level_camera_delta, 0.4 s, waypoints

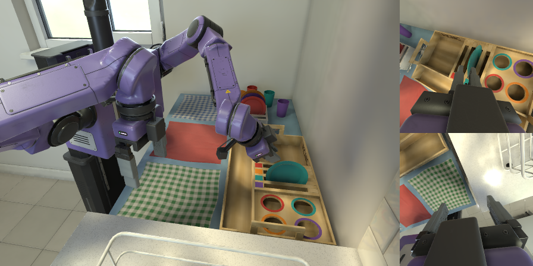R -118 338 409, 0 100 0, -40 0 -92, 94. L 193 430 558, 60 73 33, 8 35 -93, 16. Base. Camera 1405, -1 54 84, 100 2 0

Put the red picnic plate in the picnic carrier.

R500500500 L518461646501499501500 B500500500
